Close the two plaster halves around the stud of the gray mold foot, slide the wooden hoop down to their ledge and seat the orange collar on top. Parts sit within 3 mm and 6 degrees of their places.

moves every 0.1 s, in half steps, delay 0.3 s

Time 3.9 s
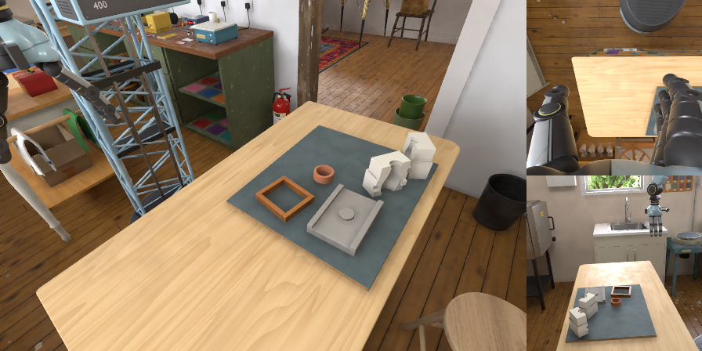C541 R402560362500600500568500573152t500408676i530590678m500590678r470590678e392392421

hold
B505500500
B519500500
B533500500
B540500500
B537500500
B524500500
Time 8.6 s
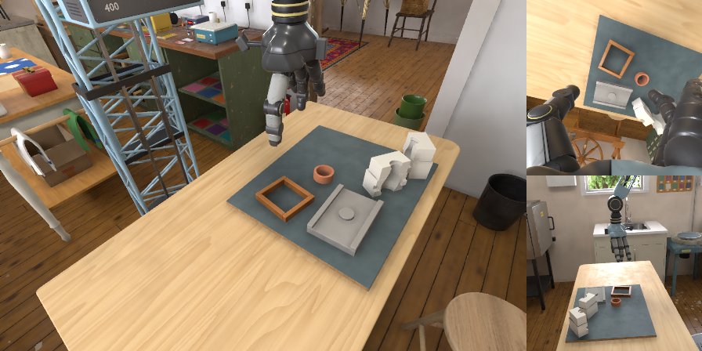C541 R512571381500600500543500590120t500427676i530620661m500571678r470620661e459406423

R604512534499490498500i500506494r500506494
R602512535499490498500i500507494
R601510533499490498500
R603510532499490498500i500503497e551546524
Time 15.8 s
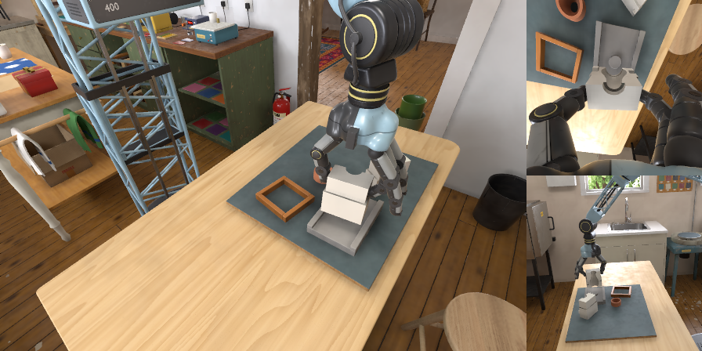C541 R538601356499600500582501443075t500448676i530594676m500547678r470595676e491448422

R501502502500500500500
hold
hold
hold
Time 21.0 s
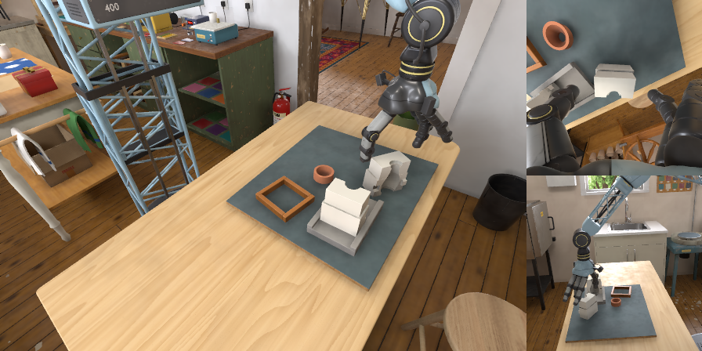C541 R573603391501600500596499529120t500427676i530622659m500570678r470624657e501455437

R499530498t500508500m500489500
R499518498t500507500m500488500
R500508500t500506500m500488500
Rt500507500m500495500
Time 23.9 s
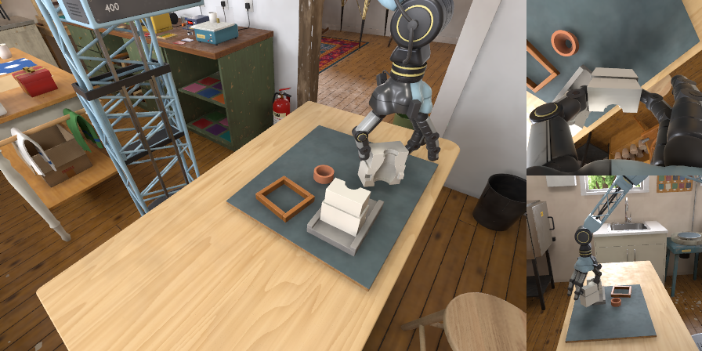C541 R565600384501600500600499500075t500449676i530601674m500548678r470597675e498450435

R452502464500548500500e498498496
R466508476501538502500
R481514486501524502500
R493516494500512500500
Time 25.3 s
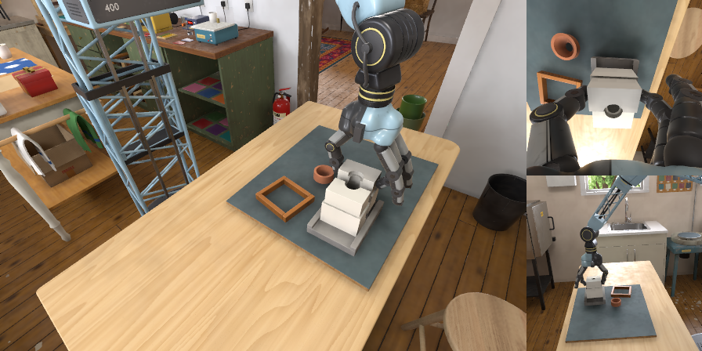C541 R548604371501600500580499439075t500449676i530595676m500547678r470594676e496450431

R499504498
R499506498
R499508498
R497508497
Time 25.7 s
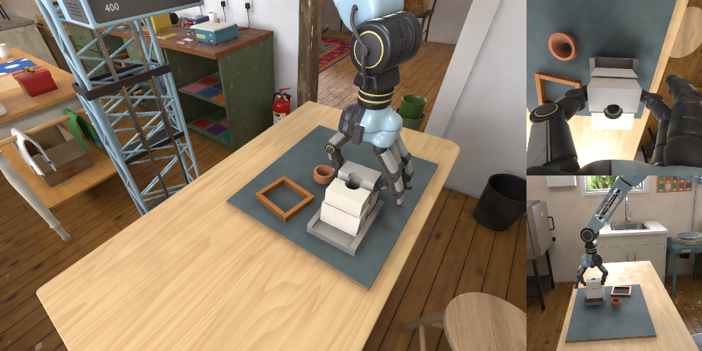C541 R548605370502600500579498439075t500449676i530595676m500547678r470594676e496451431

R497506497
R496502495
R495498493
R492498492
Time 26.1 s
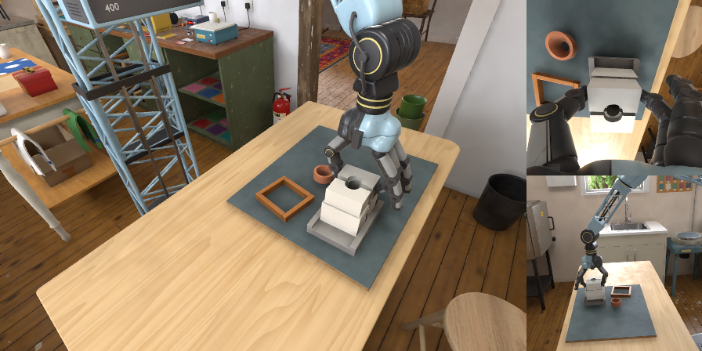C541 R548608370502600500579498439075t500449676i530595676m500547678r470594676e497452430

R492498492
R495498493
R496498495
R497498497
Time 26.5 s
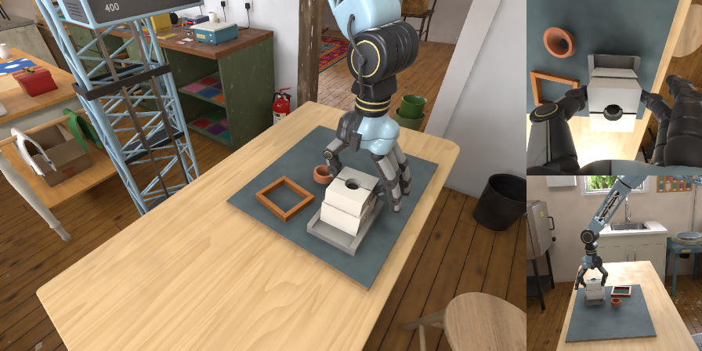C541 R547608368502600500579498439075t500449676i530595676m500547678r470594676e496452429

hold
hold
hold
hold
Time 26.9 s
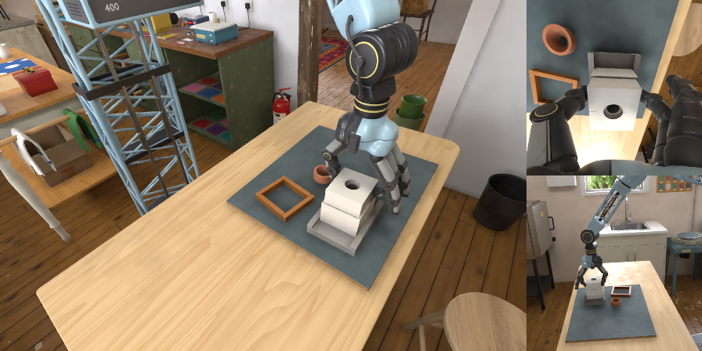C541 R546608368502600500579498439075t500449676i530595676m500547678r470594676e496452428

R500500500t500520497m500460492
Rt500509503i500499501m500477499r500499501
Rt500485506i500497501m500503505r500498501
Rt500468503i500496502m500531503r500497502
Rt500464498m500536500r500497501
Rt500474496m500533497
Rt500488496m500517496
Rt500492497m500511497
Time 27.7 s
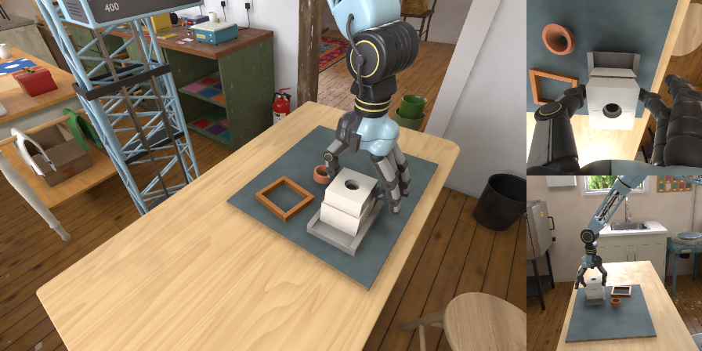C541 R546608368502600500579498439094t500436681i530592677m500553683r470593677e496452428

hold
R500486500498498501500t500499498i500496500m500499499r500496500
R498462501498492501500t500503499i500495500r500495500
R489438505500478500500m500496500r500495500
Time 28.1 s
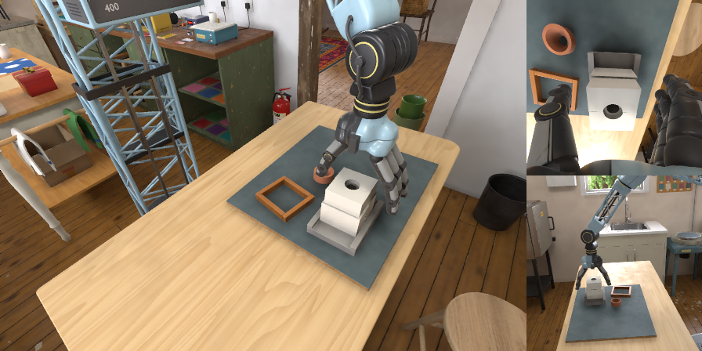C541 R546608368502600500579498439152t500410677i530591678m500588679r470591678e496452428

R473420507500458500500t500501500i500501500m500501500r500499500
R448426516501446502500t500507502i500497501m500496501r500496501
R423454529501442502500t500501500i500499500m500499500r500499500
R406486536501442502500t500504501i500498500r500498500
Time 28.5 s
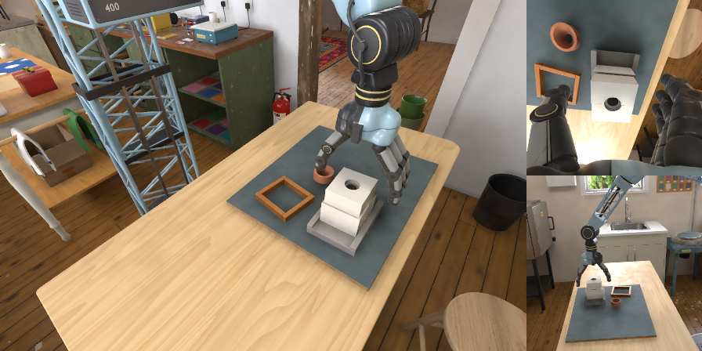C541 R545599368502600499586498449150t500412676i530586678m500585678r470585678e491441429

R402506535499442503500t500511503i500495502m500495502r500494502
R406524534499442503500t500499499i500500499m500500499r500501499
R410540534501442502500t500504501i500498501m500498501r500498501e466490462
R423560529501442502500t500494498i500502499m500503499r500503499e477514456
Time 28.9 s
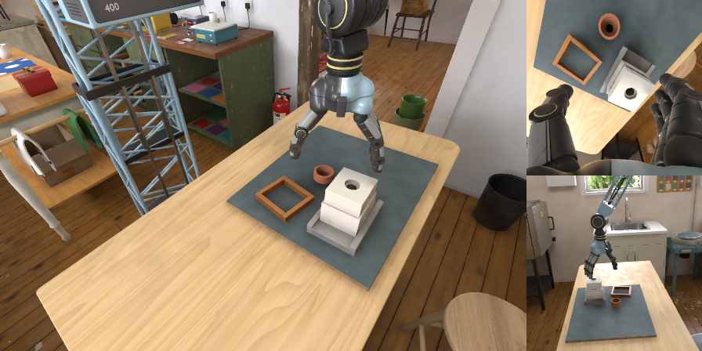C541 R530590373502600499599498485146t500415677i530585679m500584679r470583678e482428426

R441580521501442502500i500501499m500502499
R462590514501444502500t500496498r500502499
R483588505501450502500
R494574502501464502500
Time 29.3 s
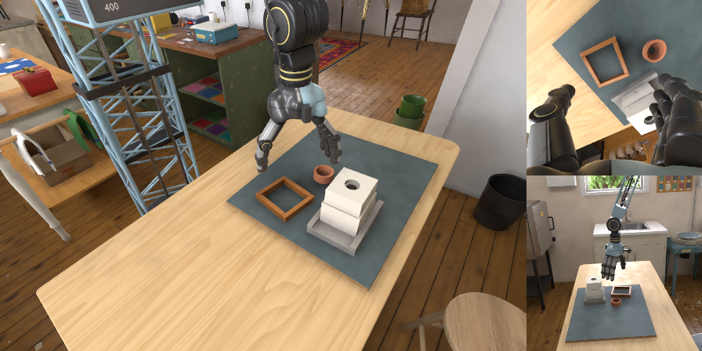C541 R509601381501600499594499535143t500417677i530583679m500583679r470582679e474428415

R498554501500480500500
R500532500
hold
R498502501500500500500
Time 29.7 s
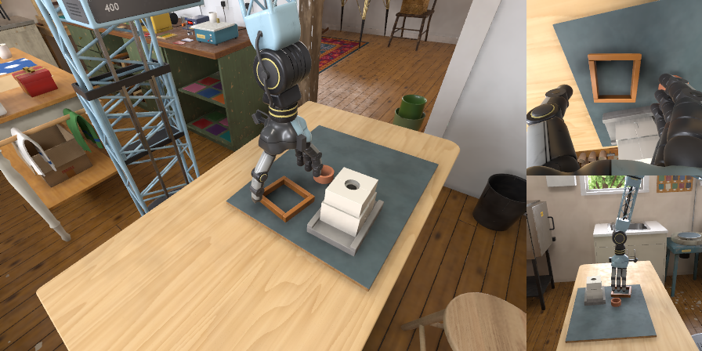C541 R506617382500600500578500562146t500414676i530584678m500584678r470584678e475439408

hold
hold
hold
R500512500t500505500i500497500m500497500r500496500
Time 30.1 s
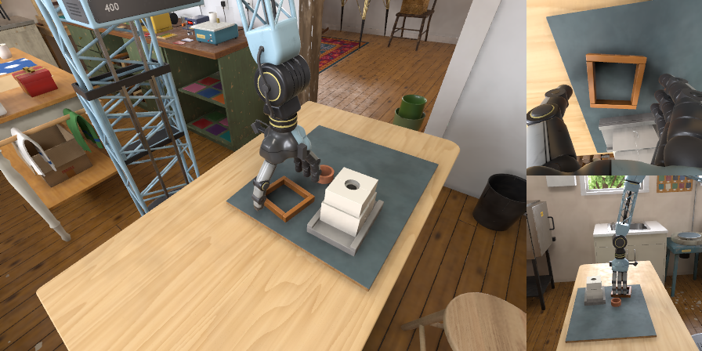C541 R506621382500600500576500565147t500414676i530584678m500584678r470584678e476442407

R501526502t500508500i500493500m500493500r500493500
R501534502t500511500i500490500m500490500r500490500
R501534502t500510500i500490500m500489500r500490500
R500524500t500507500i500490500m500490500r500489500
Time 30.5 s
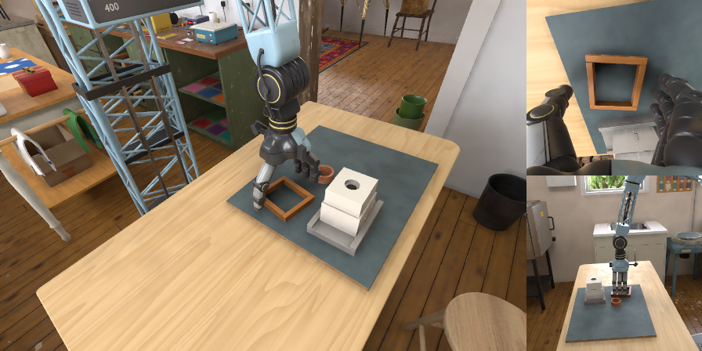C541 R506624382500600500576500565139t500418676i530580678m500581678r470580678e477445406

R500514500t500505500i500489500m500489500r500489500
Rt500505500i500489500m500489500r500489500
Rt500506500i500490500m500490500r500495500
Rt500508500i500496500m500496500r500495500
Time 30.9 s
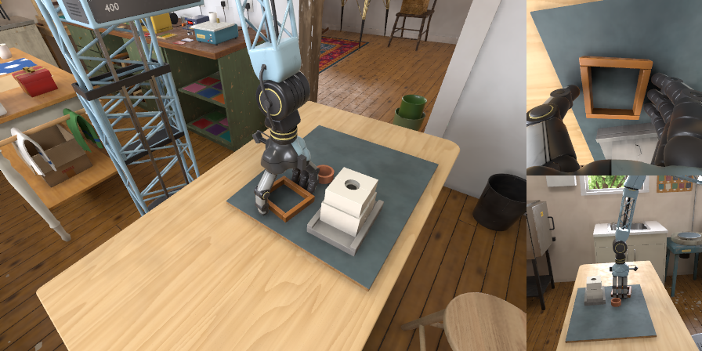C541 R506629382500600500576500565119t500427676i530569678m500569678r470569678e478449405

Rt500509500i500496500m500496500r500496500
Rt500502500r500497500
Rt500514501i500490500m500490500r500491500
Rt500527500i500483500m500483500r500484500
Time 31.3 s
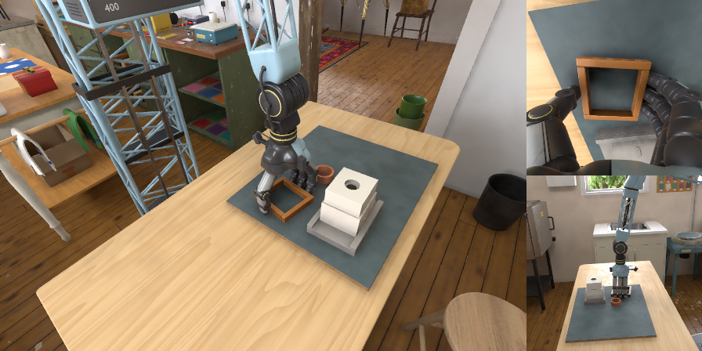C541 R506630383500600500576500565105t500432676i530561678m500561678r470561678e478450405

Rt500532499i500482500m500482500r500483500
R499494498t500535497i500479499m500479499r500480499
R499482498t500533498i500480499m500480499r500481499
R500464500t500530498i500482499m500482499r500483499
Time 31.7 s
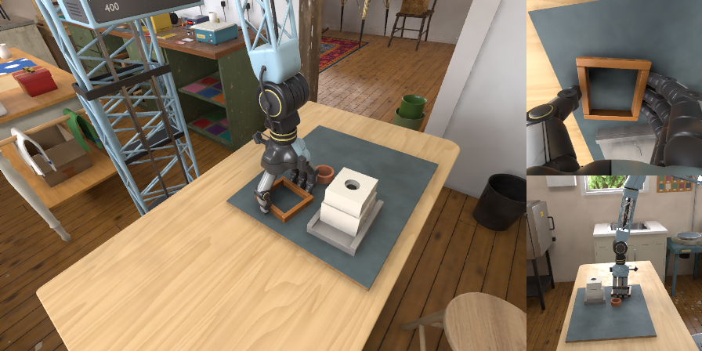C541 R506630383500600500576500565102t500434676i530559678m500559678r470559678e478450405

R499448503t500527499i500484499m500484499r500485499
R500436500t500524499i500485499m500485499r500486499
R498440501t500521500i500487500m500487500r500488500
R500462500t500519500i500489500m500489500r500490500
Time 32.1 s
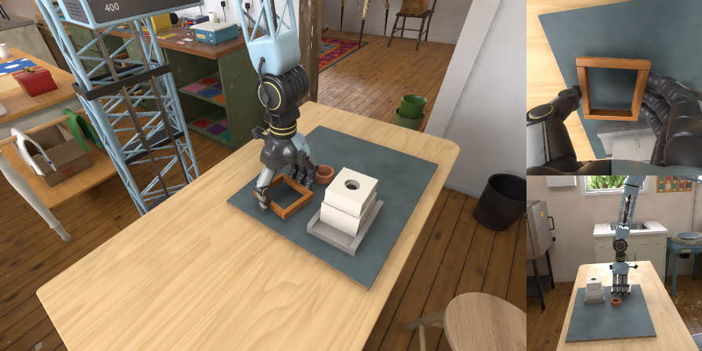C541 R506624383500600500576500565101t500433676i530558678m500558678r470558678e477446406

R500488500t500517501i500490500m500490500r500491500
Rt500516501i500491500m500491500r500492500
Rt500515501
R500494500500502500500t500514501i500492500m500492500r500493500
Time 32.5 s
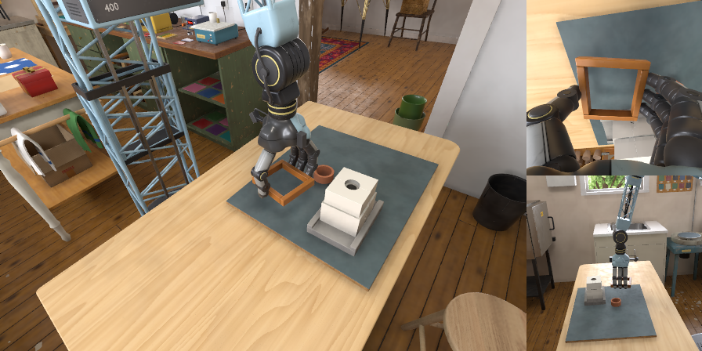C541 R506614383500600500576500565102t500432676i530558678m500558678r470558678e474436408

R500476500500516500500
R506454498500532500500
R516432491500548500500e503452542
R530422483500560500500
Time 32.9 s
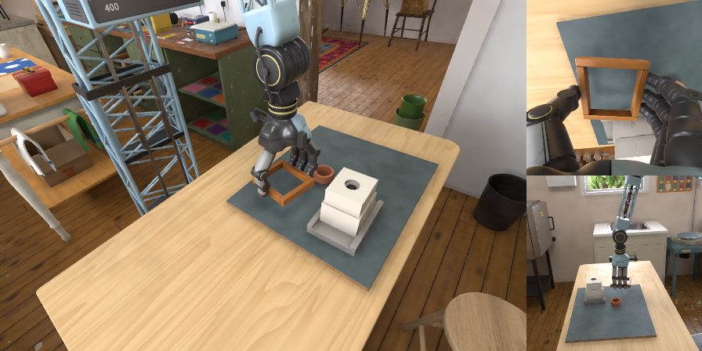C541 R506614383500600500578500563102t500432676i530558678m500558678r470558678e474436409

R552434474500566500500
R569454464501566502500
R580474457501566502500
R583488456500566500500
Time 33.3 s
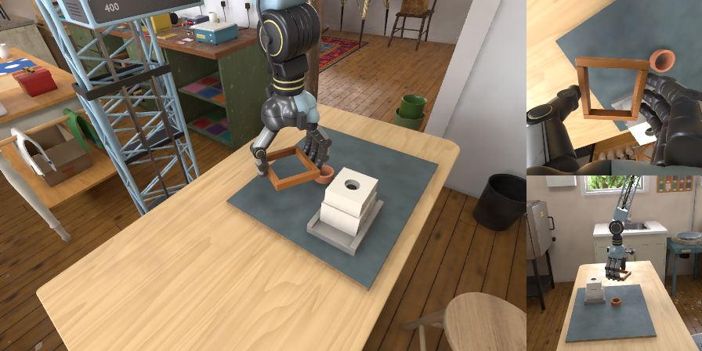C541 R512598379501600500597499522103t500432676i530558678m500558678r470558678e475426419

R581496455500564500500
R581500455500562500500
R572502460499556498500
R560506468499548498500
